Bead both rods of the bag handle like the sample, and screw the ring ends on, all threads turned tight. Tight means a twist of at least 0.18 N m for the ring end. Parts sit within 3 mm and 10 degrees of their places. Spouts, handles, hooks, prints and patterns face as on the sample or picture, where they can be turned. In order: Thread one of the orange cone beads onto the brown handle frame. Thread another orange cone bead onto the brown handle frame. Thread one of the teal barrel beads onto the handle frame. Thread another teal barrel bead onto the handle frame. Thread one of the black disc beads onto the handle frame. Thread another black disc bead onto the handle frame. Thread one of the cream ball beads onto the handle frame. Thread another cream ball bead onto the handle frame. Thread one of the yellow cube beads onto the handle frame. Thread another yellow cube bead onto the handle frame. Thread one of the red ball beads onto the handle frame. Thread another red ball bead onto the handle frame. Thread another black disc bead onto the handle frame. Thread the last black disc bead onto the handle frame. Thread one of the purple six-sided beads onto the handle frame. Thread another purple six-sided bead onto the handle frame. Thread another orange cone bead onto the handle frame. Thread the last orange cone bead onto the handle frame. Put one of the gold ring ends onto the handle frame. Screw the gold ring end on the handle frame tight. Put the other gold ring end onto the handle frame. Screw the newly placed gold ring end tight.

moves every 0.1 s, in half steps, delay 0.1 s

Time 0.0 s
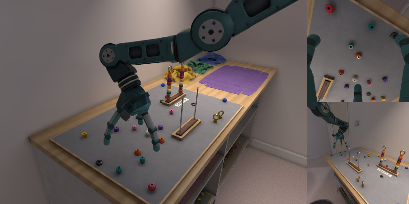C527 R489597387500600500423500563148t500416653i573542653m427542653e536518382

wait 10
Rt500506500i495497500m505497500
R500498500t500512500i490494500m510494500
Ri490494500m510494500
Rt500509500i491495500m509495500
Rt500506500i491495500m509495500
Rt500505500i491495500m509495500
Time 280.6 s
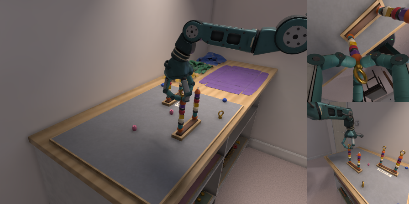C527 R530585427521597493594478473011t500487635i512507636m488507636e593522397

R500498500500452500500t500499500i501500500m499500500
R503500500500416500500
R501500501500394500500t500498499i501501499m498501499
R501500501500384500500t500498499i502501499m498501499
R500500503500382500500t500498499
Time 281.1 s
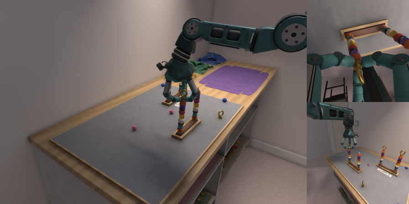C527 R530585427521597508592477533015t500484636i513508636m486508636e593521398

R500500503500382500500
R499500501500382500500t500499500
R500500500500382500500
R500500500500384500500
R500500500499384499500
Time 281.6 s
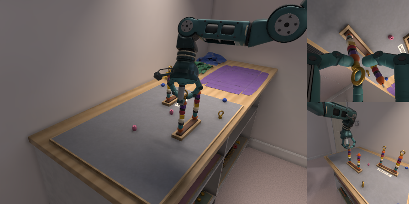C527 R530585427501597523507477597019t500482635i515509635m484509636e588514402

R499498501499382499500
R499498501500382500500
R500500500500384500500
R501500499500384500500
R499500499500384500500
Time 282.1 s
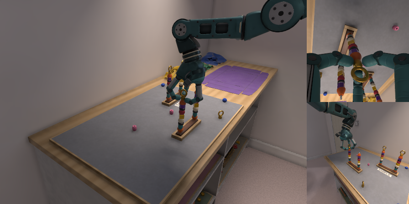C527 R529585428481597513419477554019t500482635i515509635m484509636e583509402

R499500499499382499500t500500501i500500501
R499500499500382500500
R499498499500382500500
R501500499501384499500m500500501
R501500499501384499500
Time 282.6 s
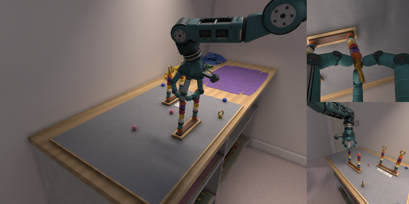C527 R529585427480597490413477457019t500482636i516509637m484509636e584511399

R500502497500382500500
R500500497500382500500
R500500500500382500500
R500500500500392500500i501500500
R501500501501430501500
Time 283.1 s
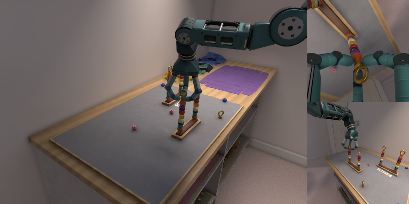C527 R529585426499597477493477403019t500482636i515509637m484509637e589518396

R501500501501472501500
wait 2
Rt500503500i497498500m502499500
Rt500505500i495497500m504497500
hold
Rt500504500i498499500m502499500
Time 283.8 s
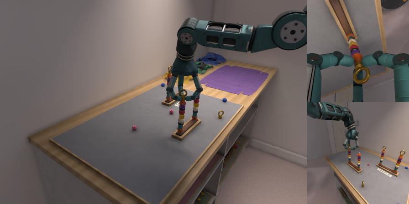C527 R529585426501597478505478403016t500484636i514508637m486508637e590519396

Rt500500499i498499498m502499498
Rt500502497i494496495m506497495
Rt500505496i490494493m509495493
Rt500506496i490494493m510494493
R500498500500508500500m509495494
R501498499500546500500
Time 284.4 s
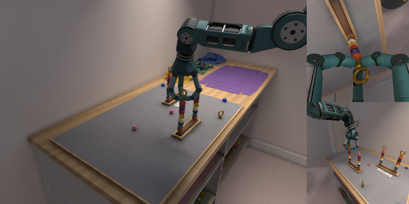C527 R529586426501597478504478403011t500487635i512507636m488507636e590519396

R501498499500590500500
R500500500500612500500
R500500500500616500500
R500498500500618500500
R499498501500618500500
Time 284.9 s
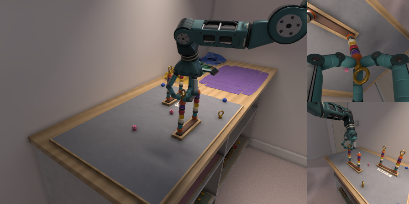C527 R529586426484597484431477431011t500487635i512507636m488507636e586513398

R499498501500618500500
R500498500500618500500
R501498501500616500500
R501498501499618501500
R500498503499618501500
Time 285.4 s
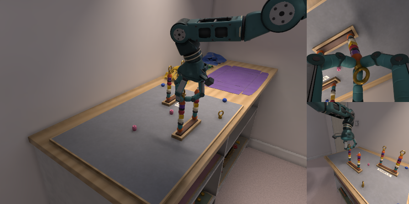C527 R529586427478597504404477516011t500487635i512507636m488507636e583509401

R501500501499618499500
R501500501499616499500
R501500501500618500500
R501500501501618501500
R501500501500618500500
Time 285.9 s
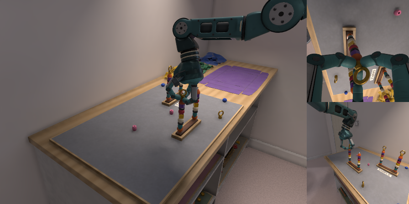C527 R529586427492597521466477591011t500487635i512507636m488507636e585510402

R501500501500618500500
R501500501500618500500
R503502500500618500500
R501500501501616501500
R503500500501616501500
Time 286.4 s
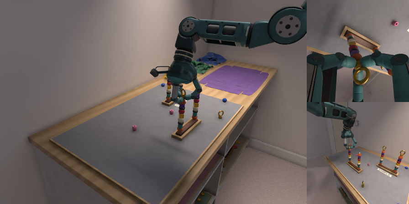C527 R530585427515597517563477574011t500487635i512507636m488507636e590517401

R501502499500618500500
R500502500500618500500
R500500500500610500500
R500500500501570501500
R500500500501528501500
